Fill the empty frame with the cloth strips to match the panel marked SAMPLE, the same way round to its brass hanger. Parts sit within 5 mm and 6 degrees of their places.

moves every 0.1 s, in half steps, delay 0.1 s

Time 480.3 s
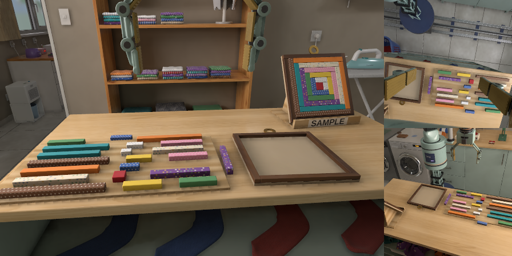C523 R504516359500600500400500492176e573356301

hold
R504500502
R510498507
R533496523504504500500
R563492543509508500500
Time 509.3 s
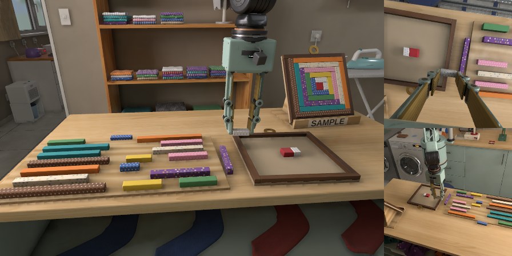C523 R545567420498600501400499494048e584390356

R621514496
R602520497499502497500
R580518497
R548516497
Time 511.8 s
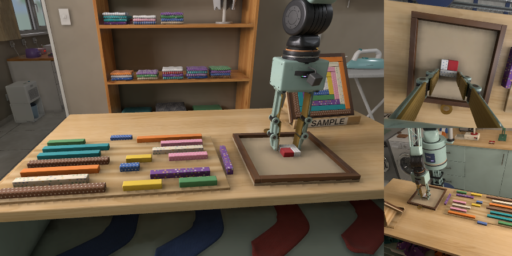C523 R574579418500600500400500495055e596392363

R492460498
R480458495500500500504
R447464489
R413470481
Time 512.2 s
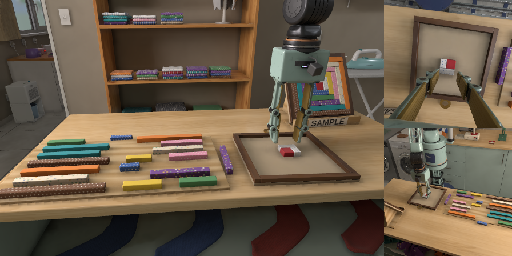C523 R571571417500600500400500496059e594387358

R391482477
R383492475500498500500
R381498474
R379500473499498502500
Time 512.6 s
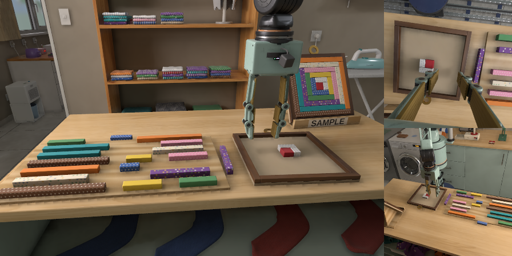C523 R547568412501600500400501495059e579388351

R381500474499498502500
R381502474
R381502474
R379500473500498504500
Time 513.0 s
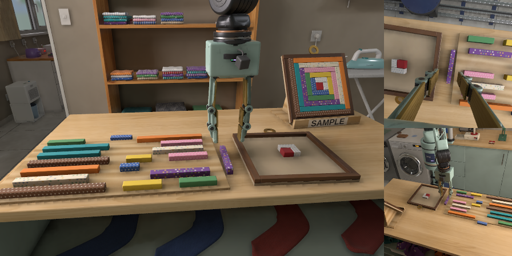C523 R522568406502600500400502494059e564393345

R379500473
R381502474
R380502476500498504500
R381504474
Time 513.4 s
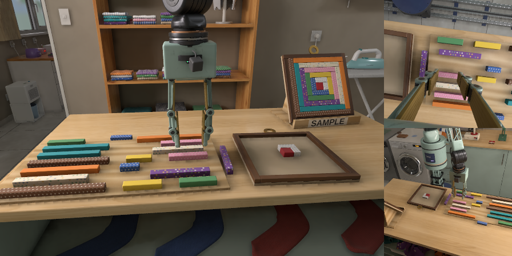C523 R496568401502600500400501493059e550400340

R379508473501498503500
R383514475501498503500
R399518478
R423516484
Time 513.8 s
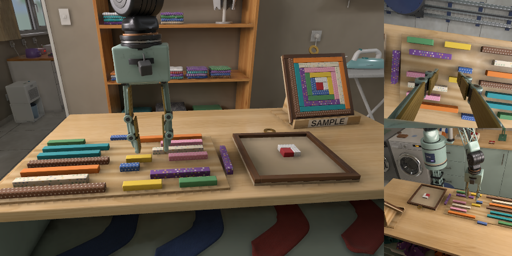C523 R471569395502600499400502492059e536411335

R454512490
R479510498
R496504500
hold
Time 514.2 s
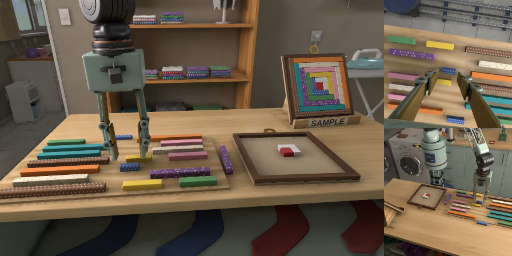C523 R462572393502600500400502492059e532415334

R500500500
hold
R500502500
R502510501
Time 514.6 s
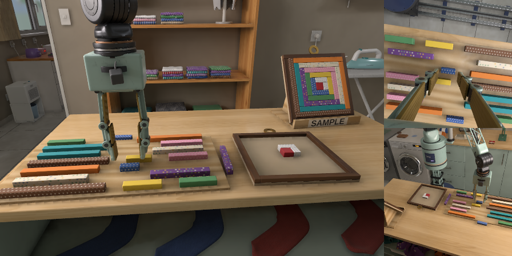C523 R462572393500600500400500492059e533414334

R502520501
R500528500
R500528500
R500524500
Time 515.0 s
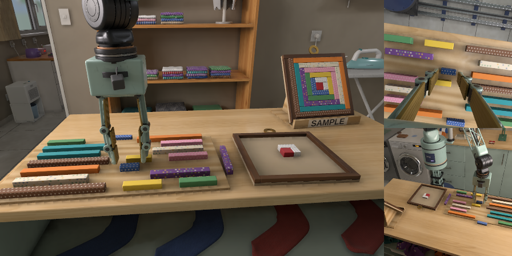C523 R462576393501600500400501492059e532417335

R500516500
R500508500
R500504500500498500481
hold
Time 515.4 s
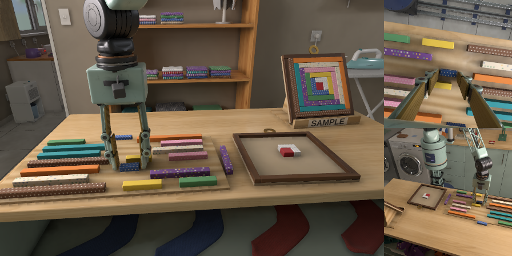C523 R462579393500600500400500492059e531419336

hold
hold
hold
hold
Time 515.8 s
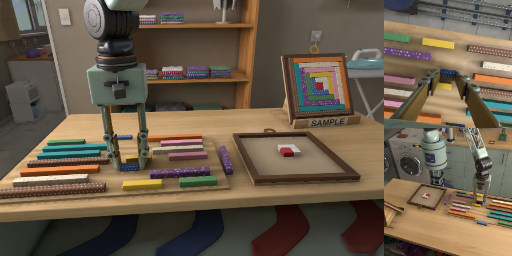C523 R462580393500600500400500491048e531419336

R500498500
R500486500
R503474499
R509460500500498500500
R521454504500492500500
